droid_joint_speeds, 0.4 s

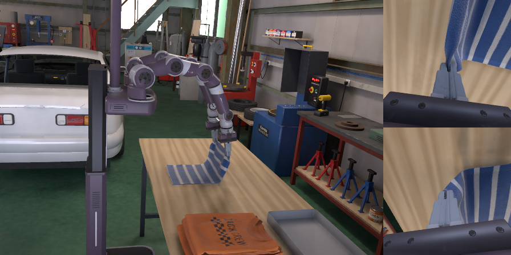R joints -9 69 18 64 -5 19 -77, 560 -116 1000, 16 0 -99, -99 -1 -16, 3. L joints -8 70 15 68 -5 18 103, 556 124 1000, 15 0 -99, -99 -2 -15, 4. Torso joints 995. Base. Camera -103 -1874 1654, 24 93 -27, 97 -22 7

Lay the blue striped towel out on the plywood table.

[0.02, 0.51, -0.19, -0.51, -0.02, 0.05, 0.00, 1.00, 0.02, 0.49, -0.17, -0.52, 0.00, 0.07, -0.03, 0.97, 0.000, 0.000, 0.000, 0.000]
